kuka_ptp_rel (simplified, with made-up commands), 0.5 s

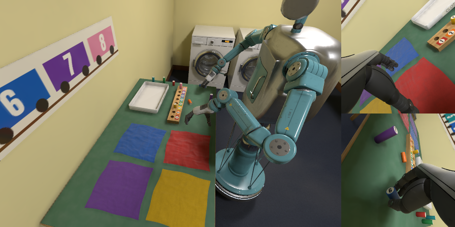R joints 15 73 -56 97 108 -9 -87, 384 -373 46, 37 -13 -92, 45 89 5, 18, tips 15 31 125, 21 64 125, 4 64 125. L joints 22 54 -38 133 25 -82 55, 402 242 193, 0 0 -100, -100 0 0, 96, tips 15 12 123, 21 -106 124, 4 -106 125. Torso joints 397. Base. Camera 421 899 818, 15 -74 -66, -98 -20 1

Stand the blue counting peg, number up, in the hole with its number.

R: PTP_REL {A1 -10.66, A2 -1.44, A3 15.41, A4 1.01, A5 18.03, A6 -0.55, A7 -4.17}
R: GRIP(2.6)
